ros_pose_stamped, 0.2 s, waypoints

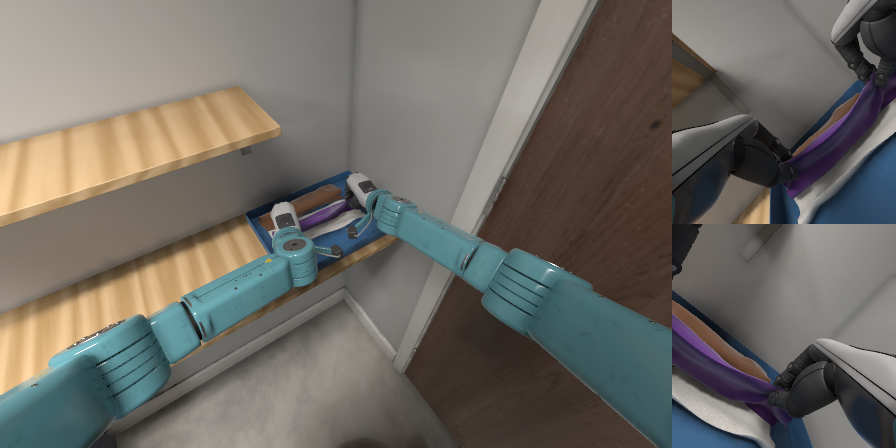R 710 -116 63, 50 13 -85, 83 21 52, 0, tips 17 35 124, 22 47 125, 7 45 124. L 630 55 62, 50 13 -85, -83 -21 -52, 0, tips 15 -38 125, 21 -51 126, 2 -48 125. Base. Camera 124 -9 613, 67 -8 -74, -12 -99 0
right_pose: {position: {x: 0.7102, y: -0.1155, z: 0.0634}, orientation: {x: 0.589, y: 0.761, z: 0.214, w: 0.165}}
right_gripper: {position: 0.0000}
right_thumb: {thumb_x: 0.0165, thumb_y: 0.0347, thumb_z: 0.1240}
right_index: {index_x: 0.0218, index_y: 0.0468, index_z: 0.1245}
right_middle: {middle_x: 0.0069, middle_y: 0.0445, middle_z: 0.1242}
left_pose: {position: {x: 0.6300, y: 0.0547, z: 0.0624}, orientation: {x: -0.761, y: 0.590, z: -0.165, w: 0.213}}
left_gripper: {position: 0.0000}
left_thumb: {thumb_x: 0.0150, thumb_y: -0.0381, thumb_z: 0.1252}
left_index: {index_x: 0.0215, index_y: -0.0511, index_z: 0.1259}
left_middle: {middle_x: 0.0020, middle_y: -0.0479, middle_z: 0.1254}
base: {forward: 0.0000, left: 0.0000, turn_left: 0.000}

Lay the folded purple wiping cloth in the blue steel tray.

right_pose: {position: {x: 0.7002, y: -0.1211, z: 0.0537}, orientation: {x: 0.592, y: 0.766, z: 0.199, w: 0.154}}
right_thumb: {thumb_x: 0.0181, thumb_y: 0.0606, thumb_z: 0.1130}
right_index: {index_x: 0.0184, index_y: 0.0306, index_z: 0.1164}
right_middle: {middle_x: 0.0053, middle_y: 0.0386, middle_z: 0.1209}
left_pose: {position: {x: 0.6204, y: 0.0507, z: 0.0520}, orientation: {x: -0.765, y: 0.593, z: -0.153, w: 0.199}}
left_thumb: {thumb_x: 0.0188, thumb_y: -0.0672, thumb_z: 0.1125}
left_index: {index_x: 0.0190, index_y: -0.0298, index_z: 0.1164}
left_middle: {middle_x: 0.0044, middle_y: -0.0393, middle_z: 0.1204}
